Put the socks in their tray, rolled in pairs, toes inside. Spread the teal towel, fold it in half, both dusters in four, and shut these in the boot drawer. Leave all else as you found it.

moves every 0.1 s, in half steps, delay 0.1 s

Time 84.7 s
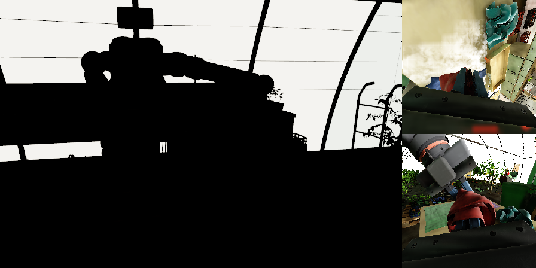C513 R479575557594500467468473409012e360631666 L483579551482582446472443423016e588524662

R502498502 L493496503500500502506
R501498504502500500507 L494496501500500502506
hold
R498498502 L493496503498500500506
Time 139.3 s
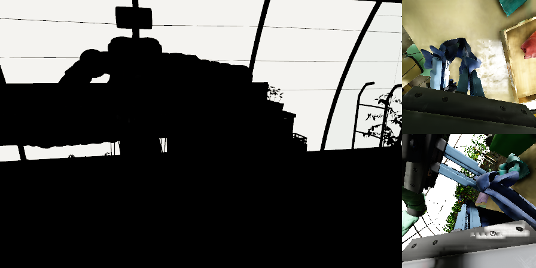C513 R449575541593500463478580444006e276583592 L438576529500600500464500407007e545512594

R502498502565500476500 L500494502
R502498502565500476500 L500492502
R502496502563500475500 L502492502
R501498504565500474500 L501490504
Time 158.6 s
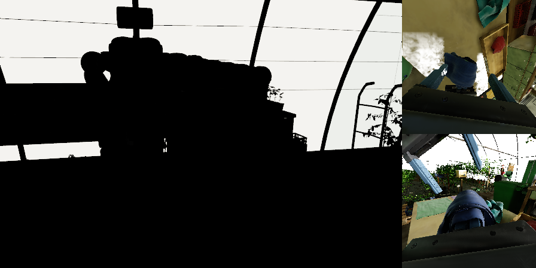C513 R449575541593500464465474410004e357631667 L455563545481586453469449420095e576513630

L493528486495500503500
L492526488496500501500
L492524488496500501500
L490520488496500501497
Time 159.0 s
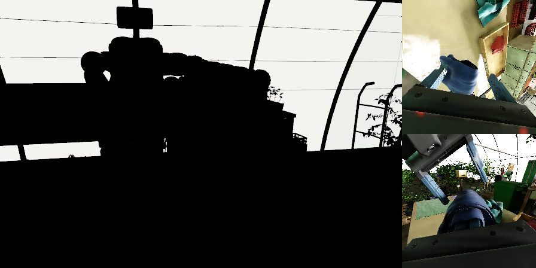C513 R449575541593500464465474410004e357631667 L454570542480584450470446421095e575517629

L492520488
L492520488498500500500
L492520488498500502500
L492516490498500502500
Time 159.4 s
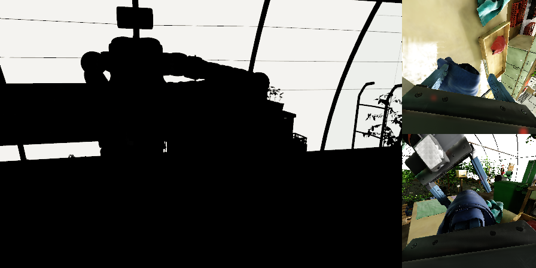C513 R449575541593500464465474410004e357631667 L453576538480583448470444423092e573522628

L494516490
L494514490498500500497
L495508495
L494502499498500500500
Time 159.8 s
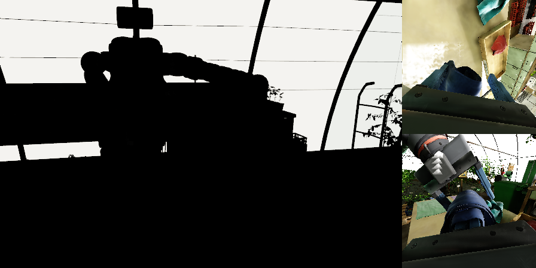C513 R449575541593500464465474410004e357631667 L452579536479582447470443423092e572524627

hold
hold
hold
hold
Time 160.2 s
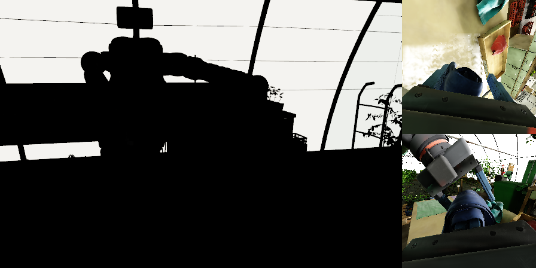C513 R449575541593500464465474410004e357631667 L452580536479582447470443424089e572524627

hold
hold
L498496502500500500496
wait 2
L498498502500500500496
hold
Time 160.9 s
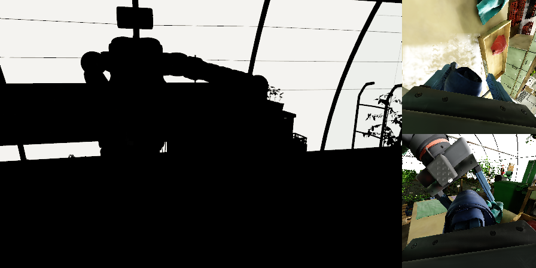C513 R449575541593500464465474410004e357631667 L452579536479582447470443424081e572524627

L498498502500500500496
hold
L497496503500500500496
hold
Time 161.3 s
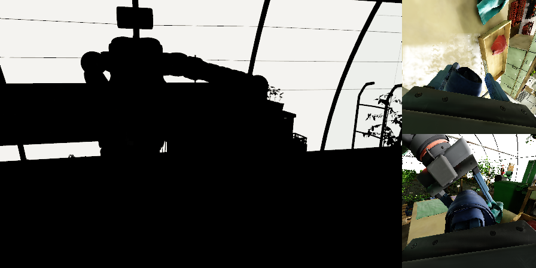C513 R449575541593500464465474410004e357631667 L452580536479582447470443424073e572524627

L498496502500500500496
hold
L498498502498500500496
hold
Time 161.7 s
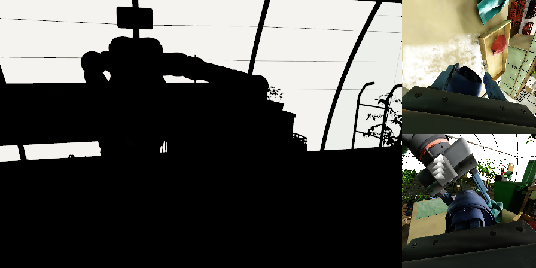C513 R449575541593500464465474410004e357631667 L452579536479582447470443424065e572524627

L498498502500500500496
L498496502
L498496502500500500496
hold
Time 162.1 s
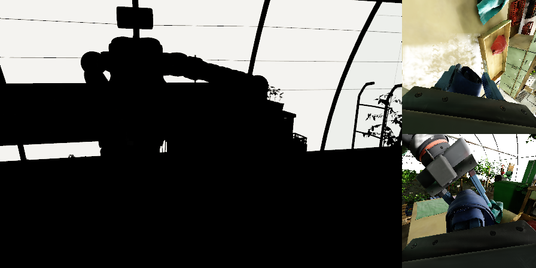C513 R449575541593500464465474410004e357631667 L452580536479582447470443424057e572524627

L498496502500500498496
Le499496496
L498498502500500500496
L498498502
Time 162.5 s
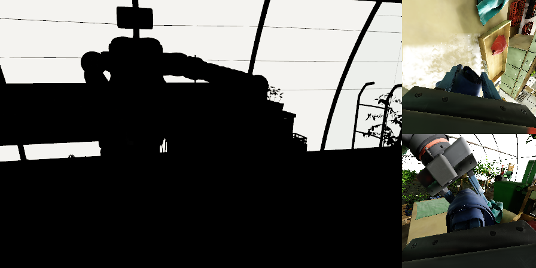C513 R449575541593500464465474410004e357631667 L452579536479582447470443424050e572524627

L498498502500500500496
hold
L496496501500500500496
hold
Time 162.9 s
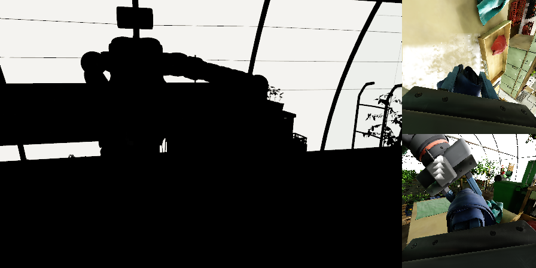C513 R449575541593500464465474410004e357631667 L452580536479582447470443423042e572524627

L496496501500500500496
hold
L498496502498500500496
hold
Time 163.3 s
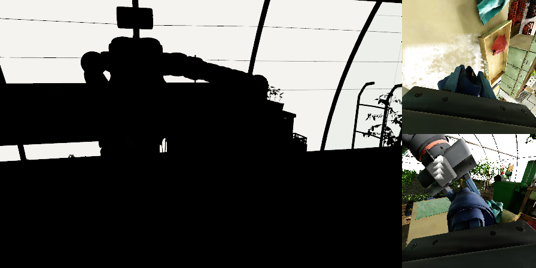C513 R448575541593500463465474410004e357631667 L452580536479582447470443423035e572524627

L496496501500500500496
hold
L496496501500500500496
hold
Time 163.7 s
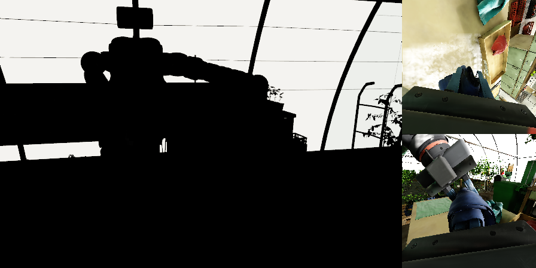C513 R448575541593500463464474410004e357631667 L452580536479582447470443423029e572524627

L496496501500500502496
hold
L496494501498500500496
L494494501498500500500
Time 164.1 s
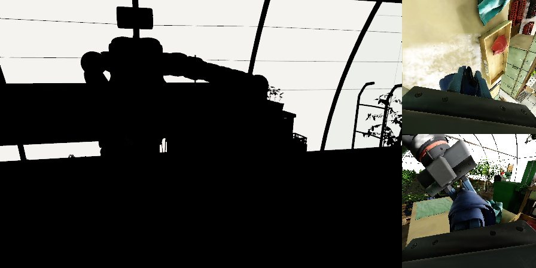C513 R448575541593500463464474410004e357631667 L452580536479582447470443424024e572524627

L494496501500500500496
hold
L494494501500500502496
hold
L496494501498500502496
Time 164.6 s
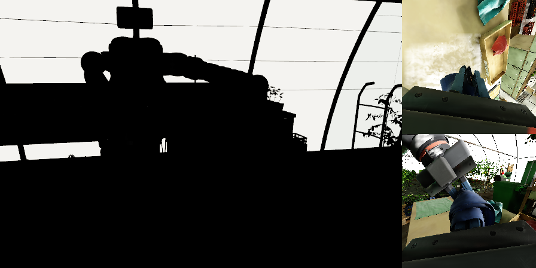C513 R448575541593500463464473410004e357631667 L452580536479582447470443423021e572524627

hold
L494496501
hold
L494496501500500500496
hold
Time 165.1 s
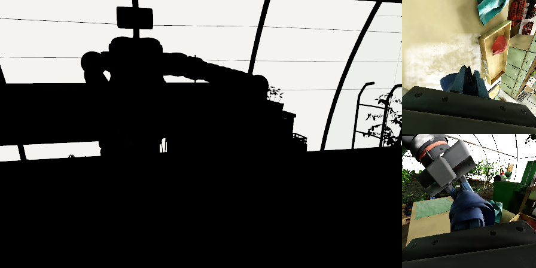C513 R448575541593500463464473410004e357631667 L452580536479582447470443424020e572524627

L494494501498500502506
L494494501498500502500
L494494501500500500506
hold
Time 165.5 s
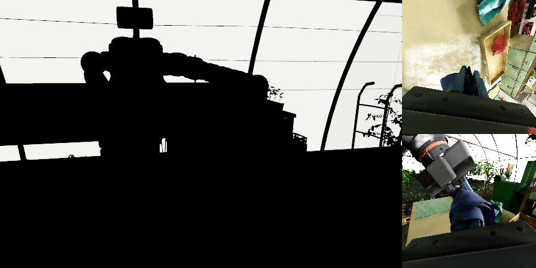C513 R448575541593500463464473410004e357631667 L452580536479582447470443423018e572524627

hold
L494496501498500502500
hold
hold
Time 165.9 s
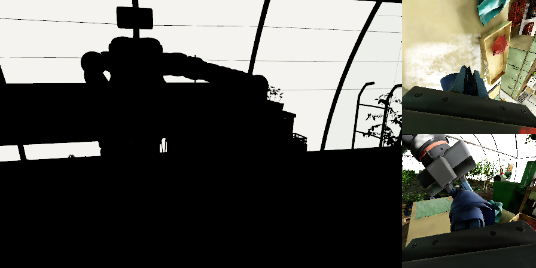C513 R448575541593500463464473410004e357631667 L452580536480582447470443423018e572524627

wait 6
R502498502502498500510
R502498502502498500503
R501500504500498500505
L494496501500500502506
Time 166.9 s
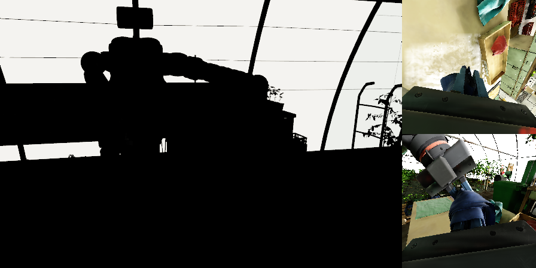C513 R448575541593500464465473410006e357631667 L452580536479582447470443424016e572524627

R498498502500500500506 L495496503500500500506
R498496502 L495496503500500500506
R497496503 L495496503500500500506
R495498503
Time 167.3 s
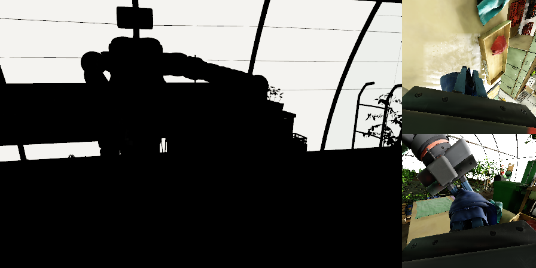C513 R448575541593500463465473410011e357631667 L452580536479582447470443423014e572524627

R493498503 L496496501500500500506
R493498503
R491498504 L498498502498500500506
R488498506
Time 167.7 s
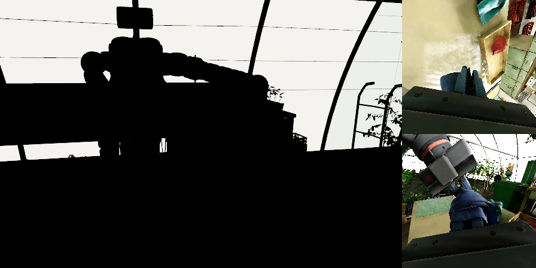C513 R447575542593500463465473410011e356631668 L452579536479582447470443423013e572524626

R486498507 L498498502500500500506
R484496507
R484498507 L498496502500500500506
R484498509
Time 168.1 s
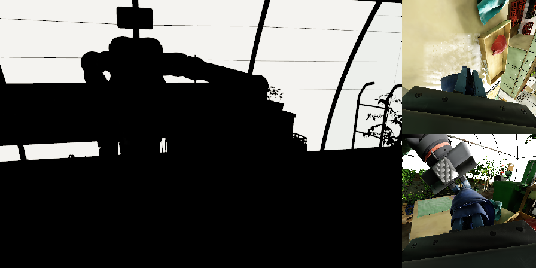C513 R444575543593500463465473410012e354632669 L452579536479582447470443424012e572524627

R482498508
R479496510
R482496508
hold
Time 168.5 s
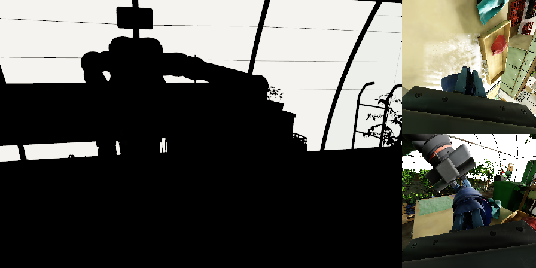C513 R441575544593500464465473410012e351632671 L452579536479582447470443424012e572524627

R496498501
hold
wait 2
R491496504
R487496505
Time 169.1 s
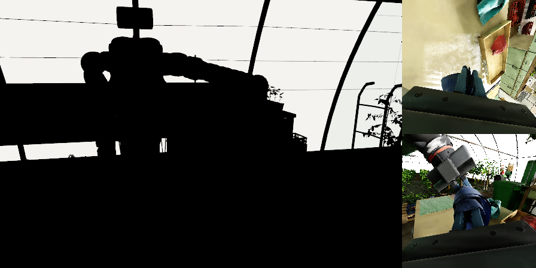C513 R441575544593500464465473410012e351632671 L452579536479582447470443424012e572524627

R482498508
R477498509
R473498510
R473496512
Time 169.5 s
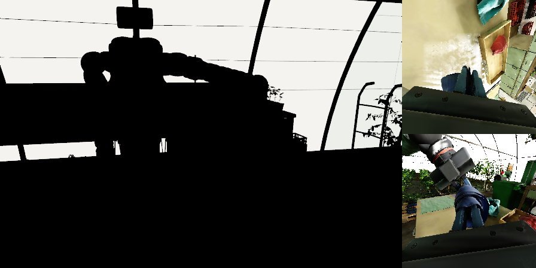C513 R436575546593500463465473410012e348632672 L452579536479582447470443424012e572524627

R467496517496500501500
R461494520491500502500
R455492518489500504500
R456490515488498506503 L498498502500498500500
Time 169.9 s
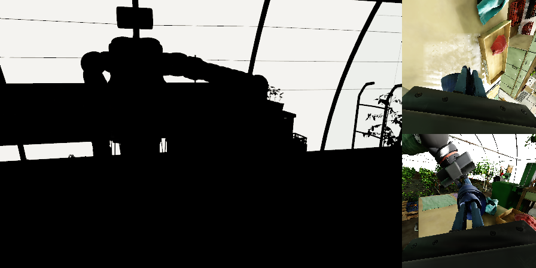C513 R428575549593500463465468412012e340632676 L452579536479582447470443424012e572524627

R462492506485496513500 L500496500506490499500
R466494498481494520500 L500496498510482500500
R467494493478492524500e446496447 L499494494513478499500
R467494491478492524500 L499492494515478499500
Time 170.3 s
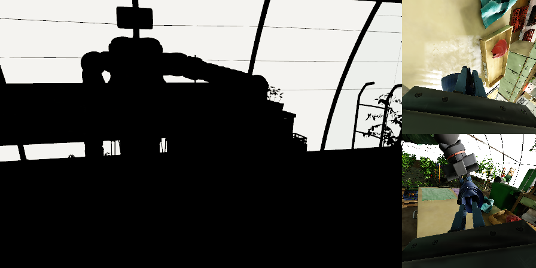C513 R422574550594506466472455415015e332632672 L452579535483584449477446419012e570524625

R467492491478492524500 L500488490515478499500e479488467
R469494491480494524504 L498486489515478499500
R471492491480494524500 L497484487515476499506
R471492491478492526504 L498484483515476499500
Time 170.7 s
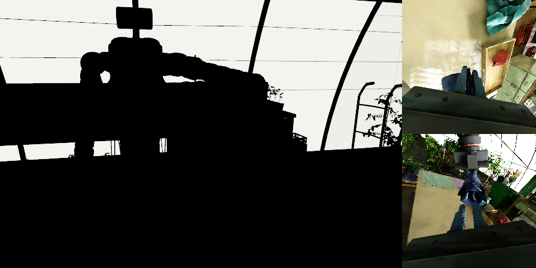C513 R416573547593518469486439422019e320630662 L452577533492590456491456411012e567522619

R470494489478492526500 L498486481515478499500
R470494487478492526500 L497484479513478499500
R472494489478494524500 L495484478513476499506
R474494490478494524503 L495486478515476499500
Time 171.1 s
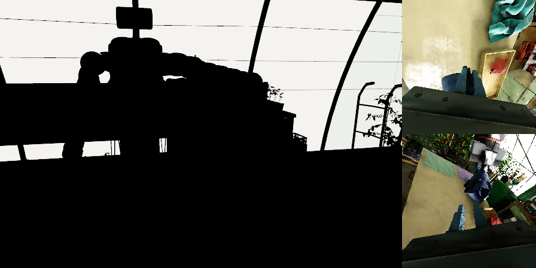C513 R410572544590531470503426433021e308626651 L452575528499594465506465407012e562520612

R473494492480492524500 L494488480515478499500
R474494490480492524500 L494488480513478499500
R474494490478494524500 L495490478513478499500
R473496492478492526503 L495492478514478501506
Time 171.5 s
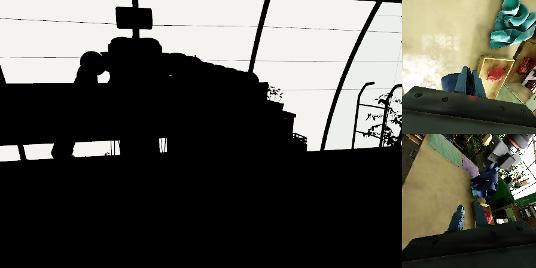C513 R404571542586542469520419446024e297621643 L451573523505597475522475406011e556519605

R475496494482486525500 L494496480512478503500
R476496497486482524500 L490498479511478507500
R476498497487480522500 L489500477510478508500
R476498497486480524504 L487498475510476508500
